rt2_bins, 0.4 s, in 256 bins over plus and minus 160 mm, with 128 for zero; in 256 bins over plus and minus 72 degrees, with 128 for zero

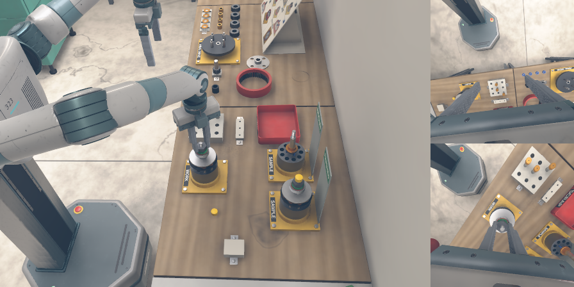R 637 -14 173, 0 0 -100, 88 48 0, 29. L 476 264 338, 0 0 -100, 0 100 0, 128. Base. Camera 783 -798 1094, -8 65 -76, 100 5 -6

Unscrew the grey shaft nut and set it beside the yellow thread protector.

0 128 128 128 128 128 207 255 128 128 128 128 128 128 0 128 128 128
